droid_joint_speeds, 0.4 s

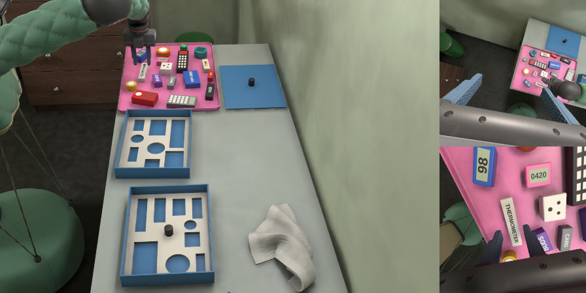R joints 119 13 -117 113 -69 62 6, 607 118 63, 0 0 -100, 99 -14 0, 39. L joints 137 68 -91 117 105 -103 50, 583 386 478, 43 0 -90, 0 -100 0, 110. Torso joints 547. Base. Camera 659 -1447 966, 12 75 -65, 99 -14 2

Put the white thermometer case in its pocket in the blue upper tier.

[-0.04, -0.02, -0.03, 0.00, -0.05, -0.04, 0.05, 0.65, 0.00, 0.00, 0.00, 0.00, 0.00, 0.00, 0.00, 0.00, 0.000, 0.000, 0.000, 0.000]
